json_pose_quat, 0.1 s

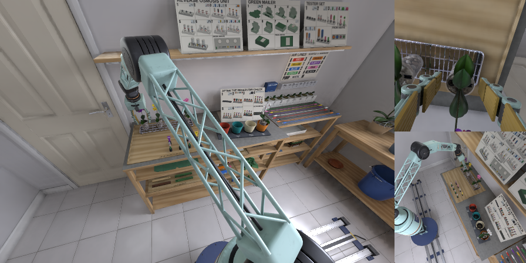R 1024 407 113, 26 1 -97, -1 100 0, 78. Camera 62 190 744, 74 -18 -65, -24 -97 0
{"arm": {"position": [1.024, 0.407, 0.113], "rotation": [0.131, -0.005, 0.991, 0.002], "gripper": 0.078}}

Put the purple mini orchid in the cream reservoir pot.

{"arm": {"position": [1.024, 0.407, 0.112], "rotation": [0.132, -0.005, 0.991, 0.002], "gripper": 0.050}}
